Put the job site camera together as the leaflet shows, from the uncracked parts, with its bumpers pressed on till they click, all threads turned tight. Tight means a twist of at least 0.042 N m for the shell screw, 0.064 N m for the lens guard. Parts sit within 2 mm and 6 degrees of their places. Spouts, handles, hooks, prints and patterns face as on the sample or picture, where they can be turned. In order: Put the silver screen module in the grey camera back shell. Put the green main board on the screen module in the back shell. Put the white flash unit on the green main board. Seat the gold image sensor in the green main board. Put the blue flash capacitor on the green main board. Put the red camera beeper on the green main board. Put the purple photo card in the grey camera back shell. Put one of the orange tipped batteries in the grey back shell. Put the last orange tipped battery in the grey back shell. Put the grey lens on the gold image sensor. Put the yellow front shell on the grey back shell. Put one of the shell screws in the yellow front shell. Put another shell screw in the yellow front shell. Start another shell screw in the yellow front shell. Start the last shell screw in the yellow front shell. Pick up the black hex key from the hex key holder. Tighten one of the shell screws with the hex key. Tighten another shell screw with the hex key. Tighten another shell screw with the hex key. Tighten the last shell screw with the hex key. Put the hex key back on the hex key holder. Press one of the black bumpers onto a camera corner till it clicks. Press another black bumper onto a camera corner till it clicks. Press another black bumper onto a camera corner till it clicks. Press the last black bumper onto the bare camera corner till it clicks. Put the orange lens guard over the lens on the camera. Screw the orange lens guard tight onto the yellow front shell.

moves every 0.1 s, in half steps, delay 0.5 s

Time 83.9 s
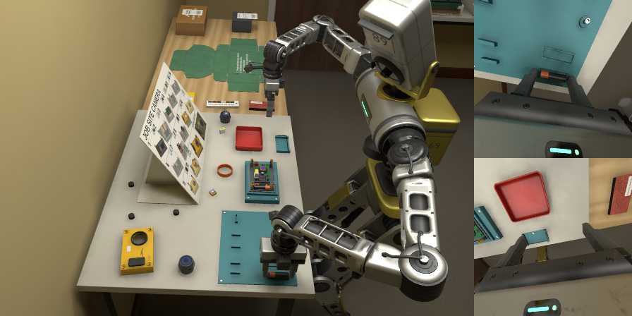C542 R537711552499600500501500600110e585659606 L538737394500600500600500499060e597670354

L497438520
L495434545e473492505
L494448575
L491468595
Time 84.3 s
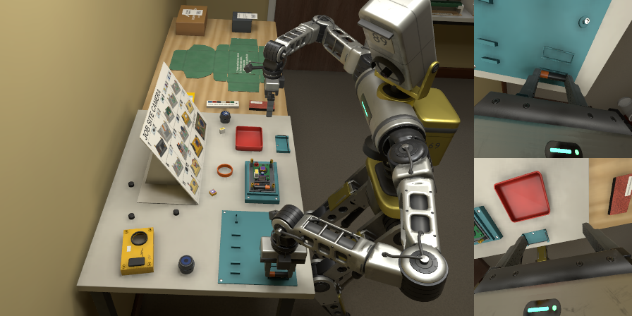C542 R537711552499600500501500600110e585659606 L538736394500600500600500499049e597670354

L489484603
L489494603
L489496603
L489496606
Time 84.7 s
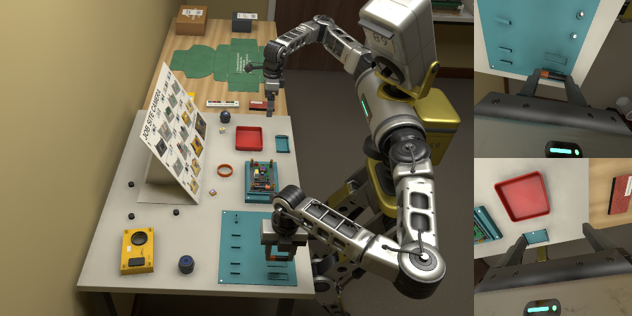C542 R538711552499600500501500600110e585659606 L537724401500600500600500499049e594668355

L489496606
L490496605e423508573
L490496605
L490498605
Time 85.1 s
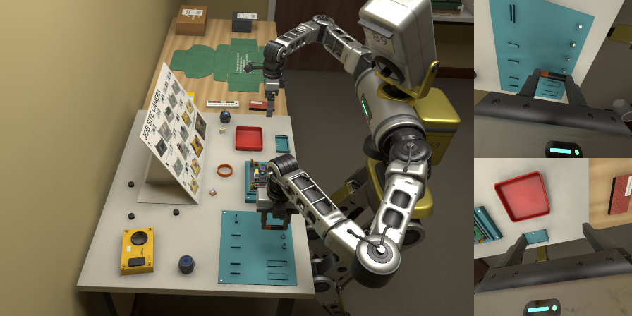C542 R537711552500600500501500600110e585659606 L535721423500600499600500499049e577672362

L489500603
L490512596
L491532581
L495540554
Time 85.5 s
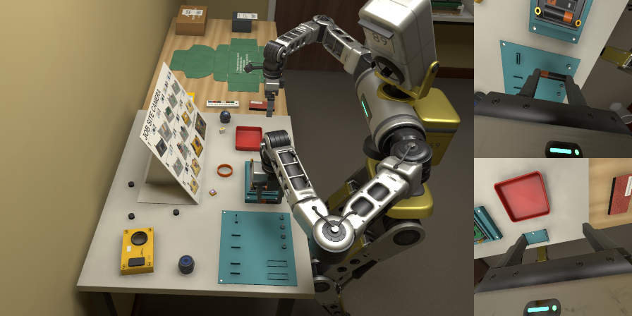C542 R538711552499600500501500600110e585659606 L533720447500600499600500499049e558676377

L497536523
L499524504
hold
L500502497
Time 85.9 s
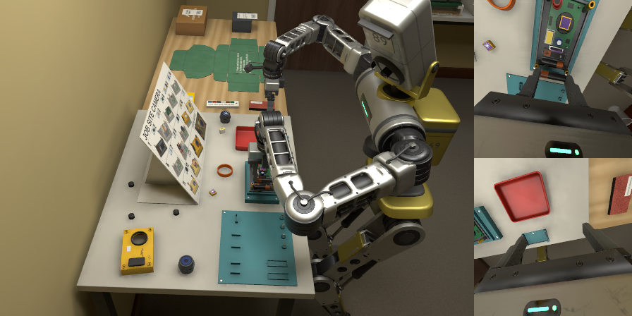C542 R537711552499600500501500600110e585659606 L531722468500600499600500499049e546678397

hold
hold
L500504500
L501508499
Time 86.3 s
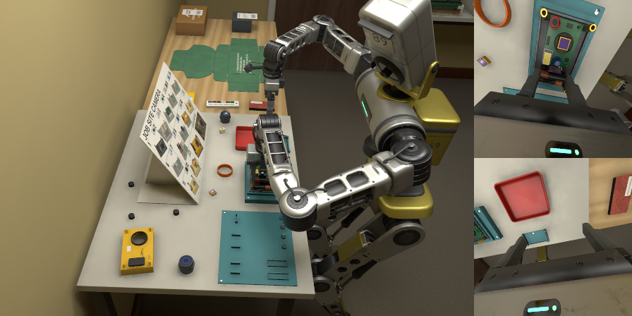C542 R537711551499600500501500600110e585659606 L530728473500600500600500499049e544682403

L501510499
L500510500
L500508500
hold
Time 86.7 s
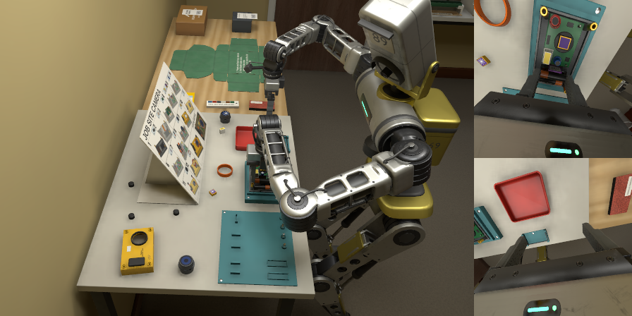C542 R537711552499600500501500600110e585659606 L530728473500600500600500499049e545682403

hold
L500516500
L500526500
L500522500
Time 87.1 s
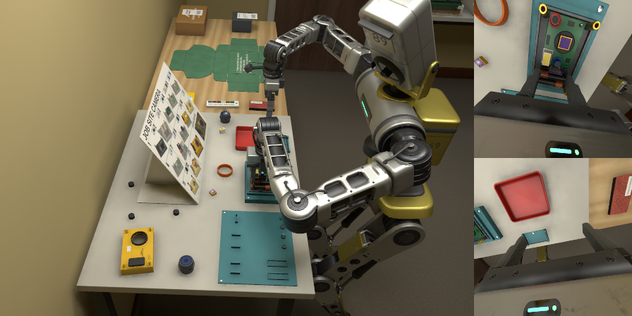C542 R538711552499600500501500600110e585659606 L530730473500600500600500499049e545683403

hold
L501512499
L501502499
L501500499
hold
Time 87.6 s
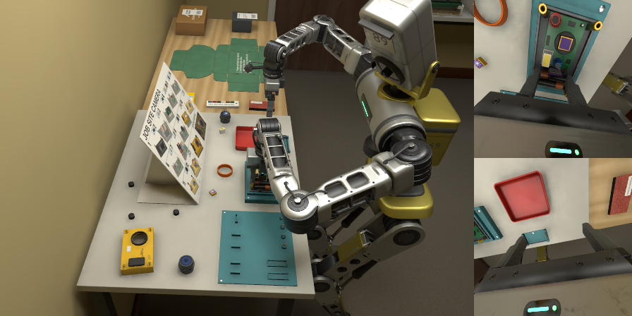C542 R538711552499600500501500600110e585659606 L530731473500600500600500499049e545683403

hold
L500500500
L500500500500500500510
L500500500500500500505
